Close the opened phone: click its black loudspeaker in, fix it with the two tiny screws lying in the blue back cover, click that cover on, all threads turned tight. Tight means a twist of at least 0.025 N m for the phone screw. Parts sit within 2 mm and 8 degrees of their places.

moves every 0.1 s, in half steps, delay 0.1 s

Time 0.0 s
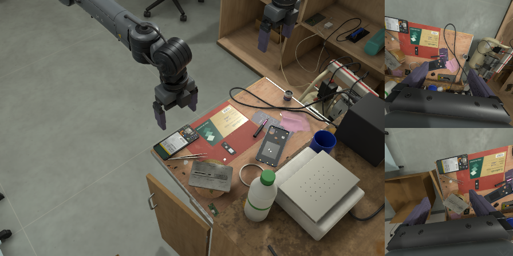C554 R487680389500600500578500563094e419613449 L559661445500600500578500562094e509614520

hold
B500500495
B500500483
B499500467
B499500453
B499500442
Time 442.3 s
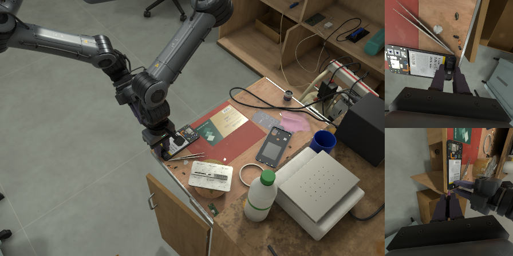C554 R457719415543572446559432456011e377621411 L471734396500600501423501436023e511629446

L500500500500500500497
hold
L500500500500500500497
hold
L500500500500500500497
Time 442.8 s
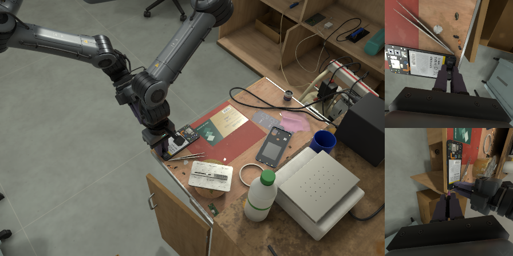C554 R458719415543572446559432456011e377621411 L471734396501600501423501436014e511629446

hold
L500500500500500500497
hold
L500500500500500500497
hold
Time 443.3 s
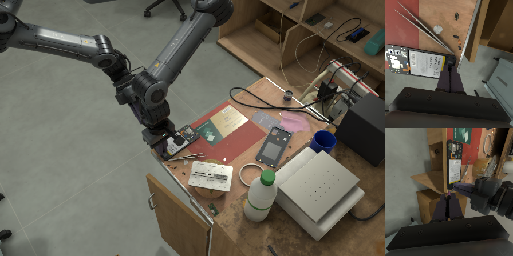C554 R458719415543572446559432456011e377621411 L471734396501600501423501436007e511629446

hold
hold
L500504500
L500506500
L500506500
L500506500
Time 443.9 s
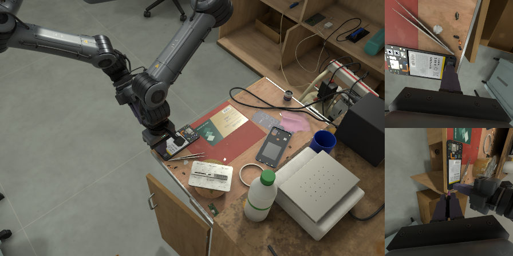C554 R458719415543572446559432456011e377621411 L471735396501600501423501436000e511629446

hold
L500504503
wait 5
L500506503
L501508504
L501510504
hold
L501510504
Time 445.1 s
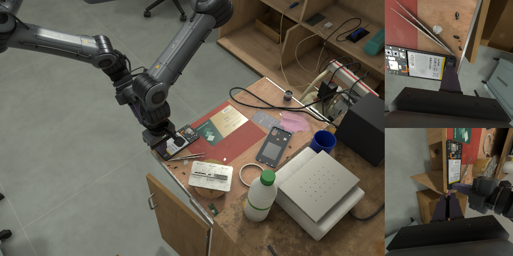C554 R458719415543572446559432457011e377621411 L471736396500600500423501436000e511630446

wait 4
L502512506
hold
L502514506
hold
hold
L501506504
R500498503 L501496502500500500513
R495490510 L504480505
R488484510501500502500 L514466507
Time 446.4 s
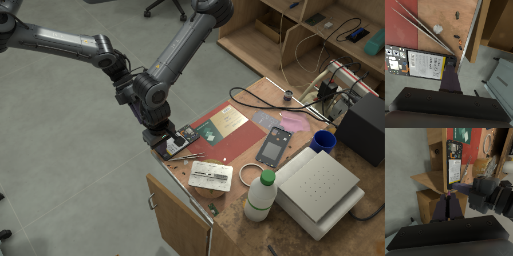C554 R457719415543572446559432456011e377621411 L471735396500600500423500436000e512630446

R473480505507502505500 L539474522
R458480497512502508500 L566488538
R441488480520504514500 L581498549e584478531
R428496464527504519500 L585500554500498500500
R423496455529504522500 L584502552
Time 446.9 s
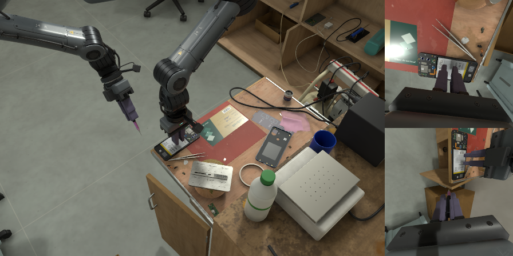C554 R446714414536582455563443448011e368615412 L487730405500600500423500436013e528624450

R421496457529504522500 L585504551
R423496458529506522500 L577504547
R423496458529506522500 L563508541500500500500
R423494458529504522500e468490512 L538516523
R423494458528504521500e471502509 L515520508
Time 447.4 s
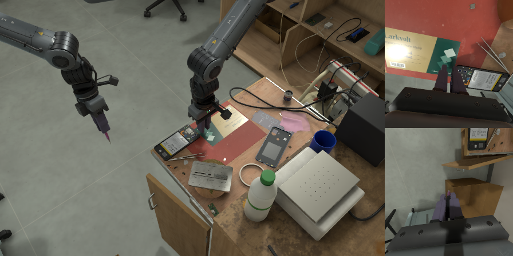C554 R424713402516597479569474433011e351606416 L507732418500600499424500435013e548622463

R421494457528504521500 L501514502
R428494461528504521500
R458496478516504513500 L502500499
R488498492504502505500
hold
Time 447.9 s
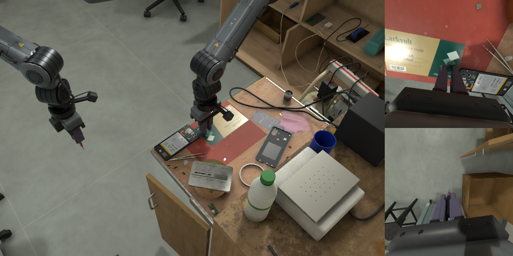C554 R407711393501600500569500427011e347606418 L508734418500600500424500435013e549623464

hold
hold
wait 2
L500504500
L500506500
L500508500
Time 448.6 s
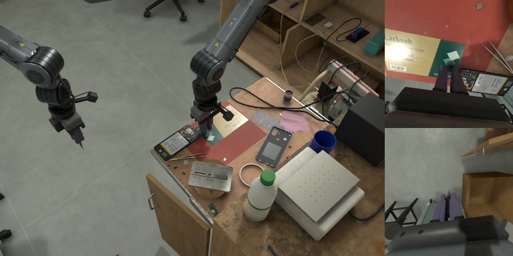C554 R407711393500600500569500427011e348606418 L508734418500600500424500435013e549623463

L499508498
L500508500
L500506500
L500506500
L500504500
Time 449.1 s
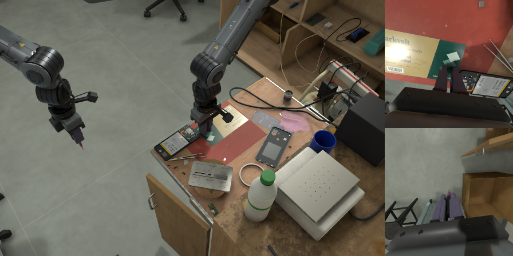C554 R407711393500600500569500427011e348606418 L508736418500600500424500435013e549624463

hold
hold
L501500502501500502497
R498500501 L500498500
L500498500
R500500500
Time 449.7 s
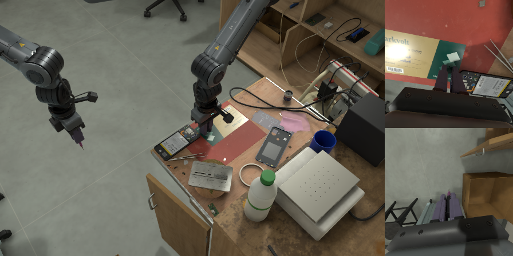C554 R407712393500600500569500427011e348606418 L508736418500600500424500435013e549625463

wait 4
L500500500500500500503
hold
hold
hold
L500500500500500500497
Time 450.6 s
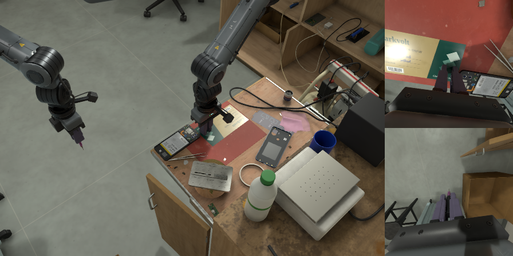C554 R407712393500600500569500427011e348606418 L508736418500600500424500435013e549624463

hold
hold
hold
L501500502
hold
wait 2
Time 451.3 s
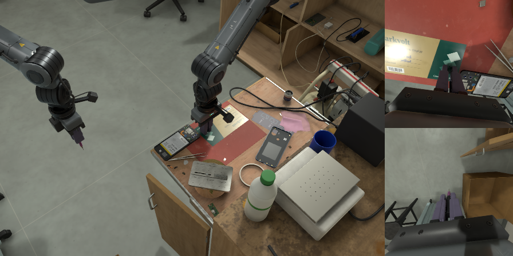C554 R407712393500600500569500427011e348606418 L508736418500600500424500435010e549624463

L499500498500500497503
hold
hold
L503498500500500500497
L503498500500500500497
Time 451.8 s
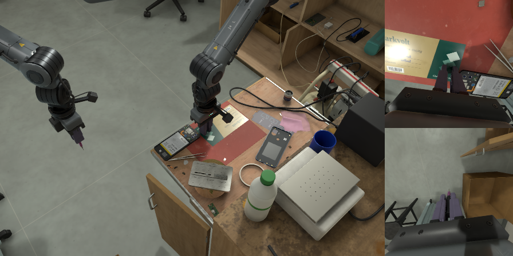C554 R407712393500600500569500427011e348606418 L508736418501600500424501435013e548624463

L500500500
hold
hold
hold
hold
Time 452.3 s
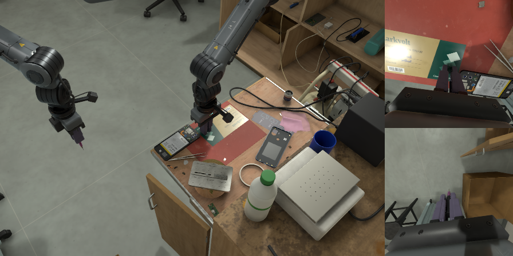C554 R407712393500600500569500427011e348606418 L508736418501600500424501435010e548624463

hold
L500500500498500501500
L500500500497500503500
L500500500498500501503
hold
hold
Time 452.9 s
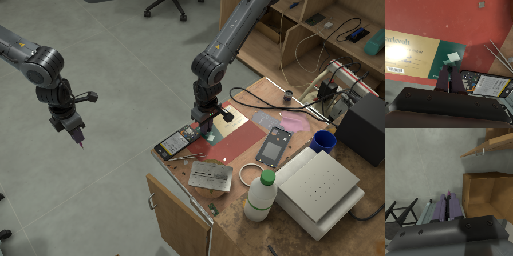C554 R407712393500600500569500427011e348606418 L508736418500600499424499435010e549624464

hold
L501500502500500500497
hold
L500500500
hold
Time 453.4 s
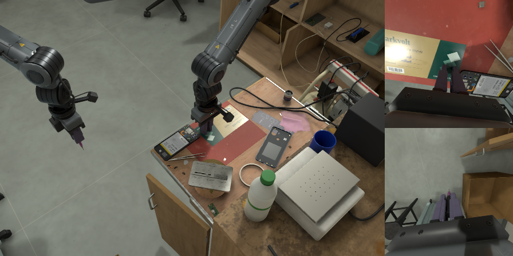C554 R407712393500600500569500427011e348606418 L508736418500600499424499435013e549624464

hold
L500500500501500502500
L500500500504500502500
hold
hold
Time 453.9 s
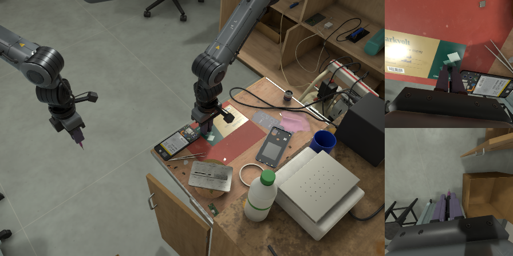C554 R407712393500600500569500427011e348606418 L508736418499600501424500435010e549624463

L500500500500500500503
hold
hold
hold
L500500500500500500497
hold
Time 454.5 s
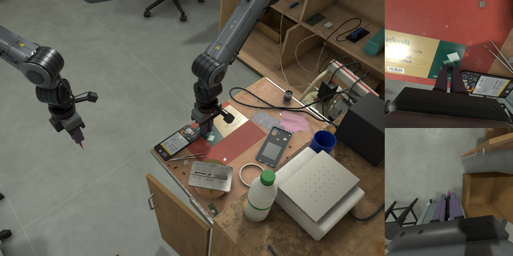C554 R407712393500600500569500427011e348606418 L508736418499600501424500435013e549624463

hold
L500500500499500498500
L500500500497500497500
hold
hold
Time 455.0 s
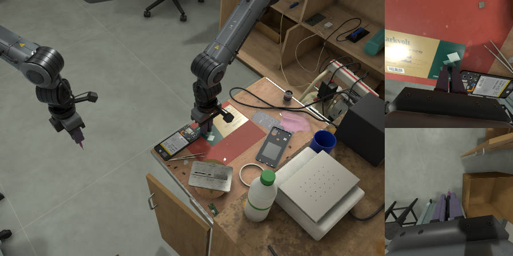C554 R407712393500600500569500427011e348606418 L508736418500600500424500435010e549624463

L500500500500500500503
L500500500500500500503
L498502501500500500503
L498502501500500500503
L500500500500500500503
L502498499500500500497
hold
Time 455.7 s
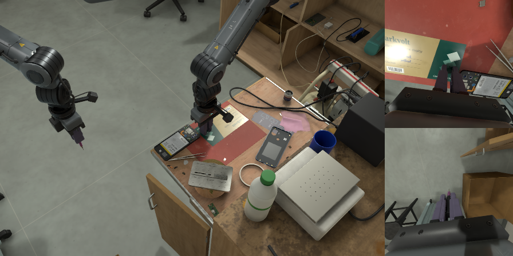C554 R407712393500600500569500427011e348606418 L508736418501600500424500435013e549625463

L500500500
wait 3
L500500500500500503503
L500500500500500503503
L500500500498500501503
L500500500500500500503
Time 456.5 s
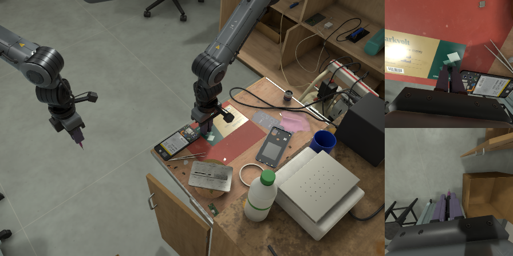C554 R407712393500600500569500427011e348606418 L508736418499600500424499435010e549625464

L500500500500500500497
hold
L500500500500500500497
hold
L500500500500500500503
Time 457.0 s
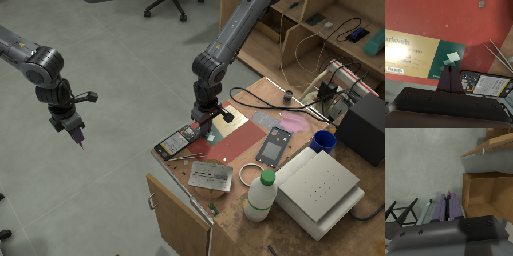C554 R407712393500600500569500427011e348606418 L508736418499600499424499435006e550625464

hold
hold
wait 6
L501500502500500500503
L501500502500500500503
L500500500500500500503
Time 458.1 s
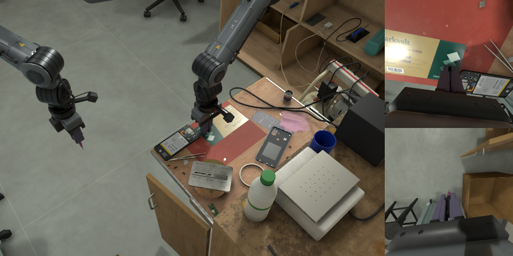C554 R407712393500600500569500427011e348606418 L508736418499600499424499435007e550625464

L499500498500500500503
L500500500500500500503
L500500500500500500496
hold
hold
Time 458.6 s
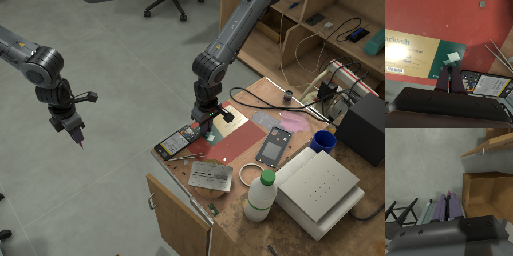C554 R407712393500600500569500427011e348606418 L508736418499600499424499435006e550625464

hold
hold
hold
L500492500
L500484500
L492478496
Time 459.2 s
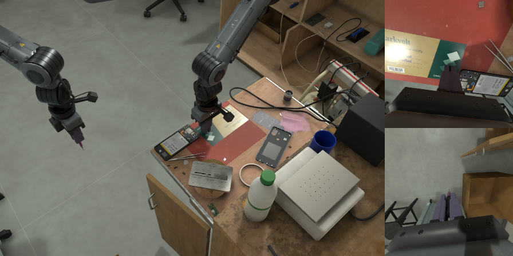C554 R407712393500600500569500427011e348606418 L508735418499600499424499435003e550624464

L478476493e487482488
L453482485
L431494477503500500500
L422500477
L423498474
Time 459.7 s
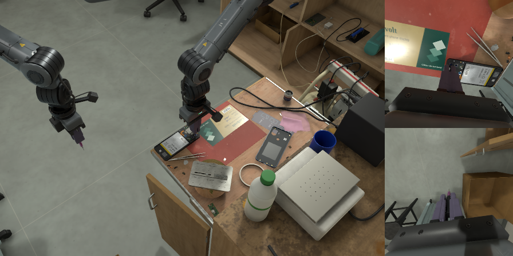C554 R407712393500600500569500427011e348605418 L497731415499600501424500435003e544622459

L426498474
L424498475
L424498475e434506469
L427498476501500502500e434504472
L434500478e441508480
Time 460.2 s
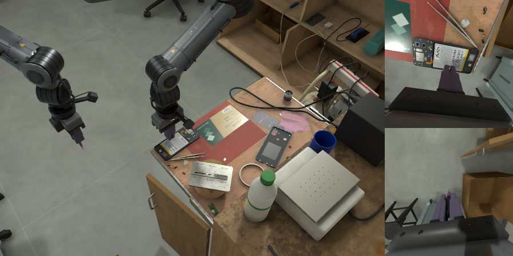C554 R407712393500600500569500427011e348606418 L475730408499600501424500435003e526625450

L446504483e446506483
L468512490e465510490
L489520496
L498514501
hold
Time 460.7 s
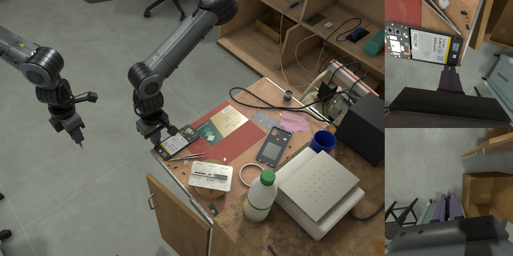C554 R407712393500600500569500427011e348606418 L465733405499600502424500435003e515628446

L500500497
hold
hold
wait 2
L501504502
L501508502
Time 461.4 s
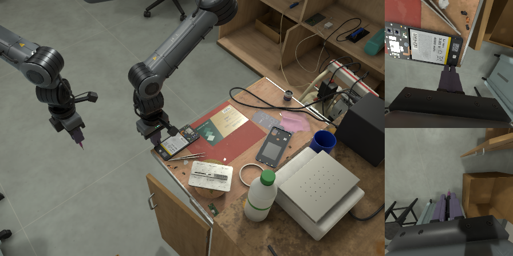C554 R407712393500600500569500427011e348606418 L465733404498600501424500435003e514628446

hold
L500502500
hold
hold
L500502500502500499500
hold
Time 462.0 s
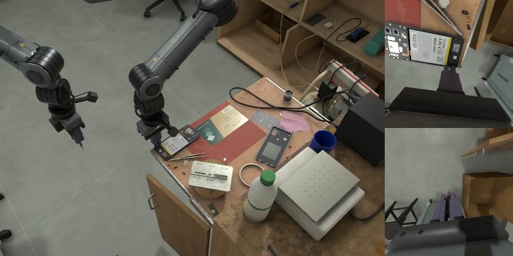C554 R407712393500600500569500427011e348606418 L466735405498600501424500435003e514629446

L499502498502500499500
L500500500
hold
hold
L500502500
